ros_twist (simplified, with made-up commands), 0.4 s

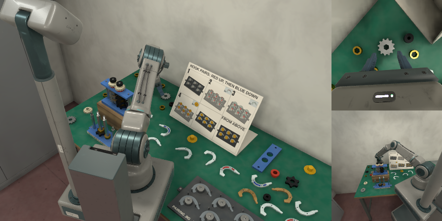R 719 105 878, 15 -31 -94, -90 -44 0, 57. Base. Camera -633 -353 1971, 72 23 -66, 30 -95 -1

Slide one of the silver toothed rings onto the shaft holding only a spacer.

twist: {linear: {x: 0.000, y: -0.001, z: -0.057}, angular: {x: 0.00, y: 0.00, z: 0.00}}
gripper: {position: 0.057}
cmd_vel: {linear: {x: 0.000, y: 0.000}, angular: {z: 0.000}}
